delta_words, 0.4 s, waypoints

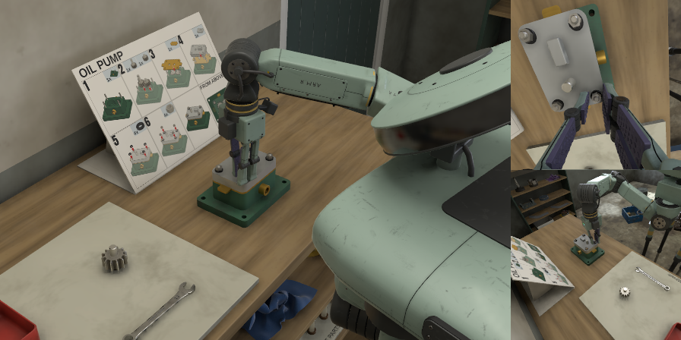R -21 738 1051, 0 100 0, 65 0 -76, 19. Base. Camera 848, 1 57 82, 100 -1 0

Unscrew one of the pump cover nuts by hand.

R down 1 cw 4 B500500500
